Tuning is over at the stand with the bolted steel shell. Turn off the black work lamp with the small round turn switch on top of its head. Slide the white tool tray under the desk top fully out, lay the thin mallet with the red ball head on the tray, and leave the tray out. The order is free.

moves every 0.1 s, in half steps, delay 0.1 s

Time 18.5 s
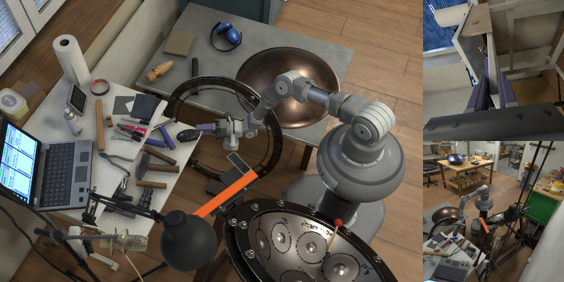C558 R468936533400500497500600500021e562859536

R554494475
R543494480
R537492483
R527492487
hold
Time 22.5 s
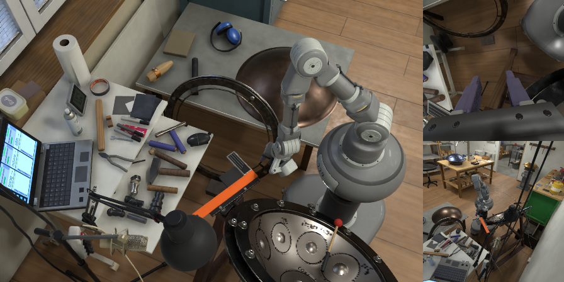C558 R543904473483595525591525466046e562769490

R600502369498508473500
R598508368498506477500
R595514368497506482500
R592518366497506486500
R592522366496504488500
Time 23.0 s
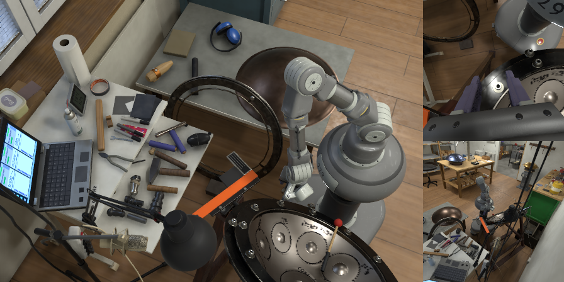C558 R562905448499597525591511461046e558772474

R592526369494502491500
R597526372490502494500
R603528378486500496500
R613530389479500499500
R624532405475500503500e528528385
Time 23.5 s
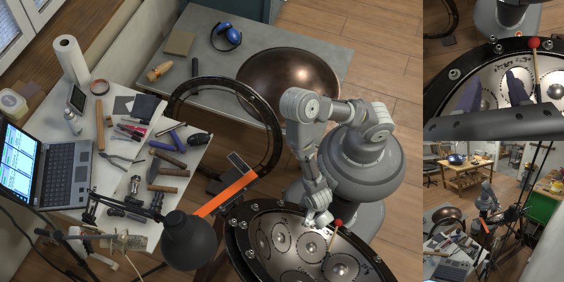C558 R580910424503598520591505459046e554780453

R625542425469500504500e529536386
R618558449471500505500e516564392
R594570467475500503500e496588410
R564572481483500501500e482598434
R538558489488500500500
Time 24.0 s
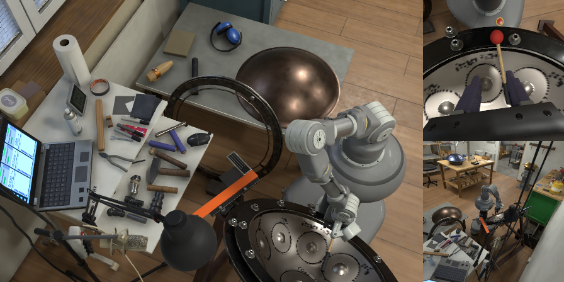C558 R601920412500600504591502459046e557790432

R518536495493500500500
hold
hold
hold
hold
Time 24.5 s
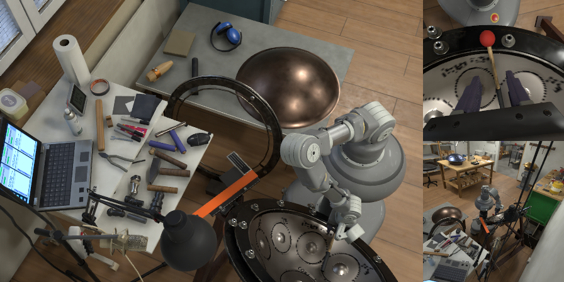C558 R604926411500600500591500459046e555800427

R498524496491498504488
R496546491483496508500
R496566488477496509500
R497568486479498508500e466608502
R498566492484498506500e474598500
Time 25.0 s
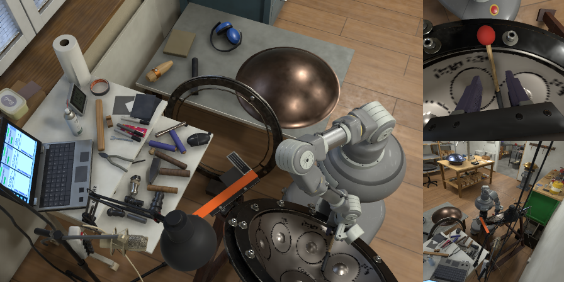C558 R603933410496600493592500461035e552808426

R499558494e481578500
R501540498
R500522500
hold
R500502500500500500466
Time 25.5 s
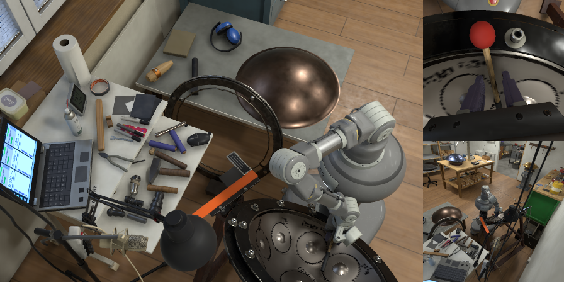C558 R603942409494599487592500461034e549822426

hold
hold
hold
hold
hold
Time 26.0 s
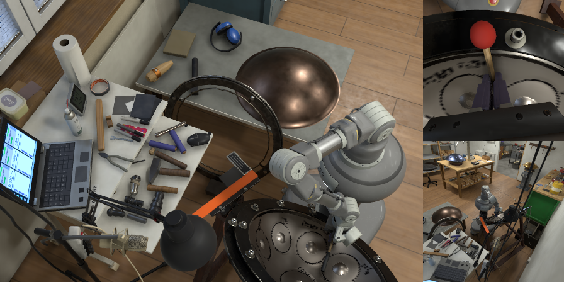C558 R603942409494599487592500461009e549823426

hold
hold
R494468494500502500500
R486436489501504498500
R470402481504508498500e519368526
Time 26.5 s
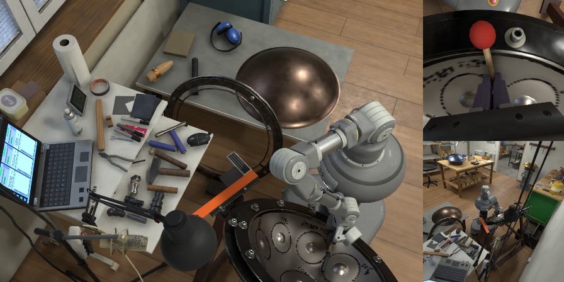C558 R603940408494599487592500461008e549822426

R450386478508514498500e532336539
R430380479511520498500e547320553
R414380486512526496500e559320564
R408382499510530495500e564334578
R404382513507534497500e562354593
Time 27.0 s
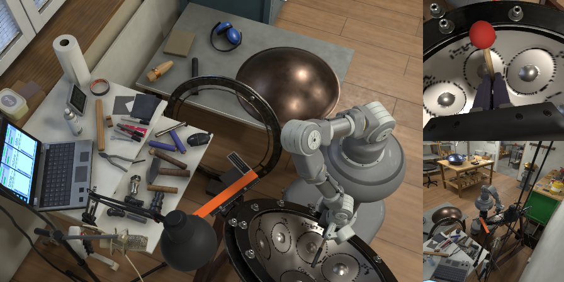C558 R591918405495600494587501451008e555792433

R407384531503536499500
R410386545499536502500
R412390560496536502500
R411394569496534502500
R409402577495536504500
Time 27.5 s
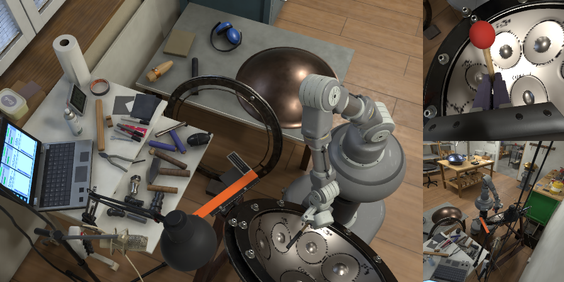C558 R574896412494600496573501432008e566767454

R404410581495536504500
R398422582494538506500
R390432584494540506500
R383444584495540504500
R377454583495540504500
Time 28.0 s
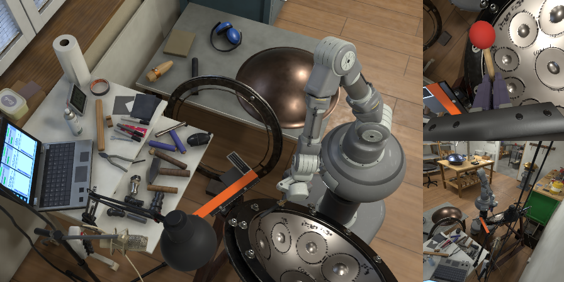C558 R554880427490599493554500416008e578755479

R370466579493540503500
R366476576493540503500
R363486574493540503500
R361494573495538504500e463534543
R361502570496538502500e456542536
